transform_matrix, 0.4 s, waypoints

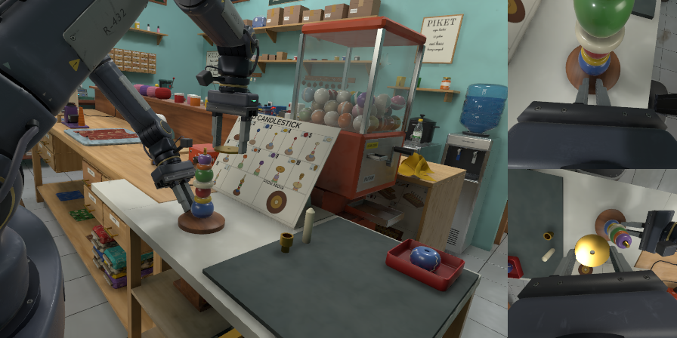R 537 17 218, 0 0 -100, -27 96 0, 64. L 506 130 34, 14 -64 -76, -98 -21 0, 13. Base. Camera 103 -543 355, 66 71 -26, 75 -66 9
right matrix: -0.964 -0.267 0.000 0.537 -0.267 0.964 -0.003 0.017 0.000 -0.003 -1.000 0.218; gripper: 0.064
left matrix: 0.158 -0.977 0.140 0.506 -0.742 -0.211 -0.637 0.130 0.652 -0.004 -0.758 0.034; gripper: 0.013
base: 0.000 0.000 0.000

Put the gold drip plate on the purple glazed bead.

right matrix: -0.928 -0.372 0.004 0.516 -0.372 0.928 0.001 0.083 -0.004 0.000 -1.000 0.220; gripper: 0.061
left matrix: 0.160 -0.977 0.138 0.505 -0.748 -0.212 -0.629 0.131 0.644 -0.003 -0.765 0.026
